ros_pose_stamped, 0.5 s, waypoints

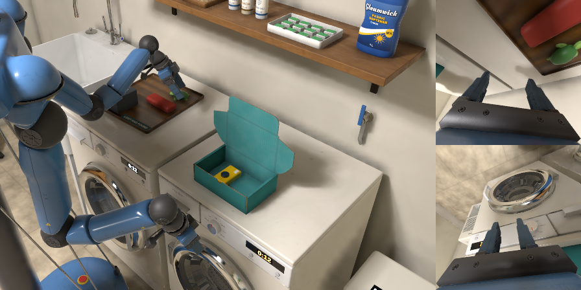R 388 -349 855, 40 6 -91, -14 99 0, 36. L 648 291 976, 43 -25 -87, 49 87 -1, 78. Base. Camera 33 -1122 1887, 39 69 -61, 88 -48 1
right_pose: {position: {x: 0.3878, y: -0.3489, z: 0.8553}, orientation: {x: -0.069, y: 0.976, z: 0.014, w: 0.207}}
right_gripper: {position: 0.0362}
left_pose: {position: {x: 0.6479, y: 0.2908, z: 0.9760}, orientation: {x: 0.243, y: 0.936, z: -0.070, w: 0.246}}
left_gripper: {position: 0.0777}
base: {forward: 0.0000, left: 0.0000, turn_left: 0.000}

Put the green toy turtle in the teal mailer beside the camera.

right_pose: {position: {x: 0.3878, y: -0.3490, z: 0.8553}, orientation: {x: -0.069, y: 0.976, z: 0.014, w: 0.207}}
left_pose: {position: {x: 0.6936, y: 0.4182, z: 0.9566}, orientation: {x: 0.346, y: 0.909, z: -0.085, w: 0.218}}
base: {forward: 0.0001, left: 0.0000, turn_left: 0.000}
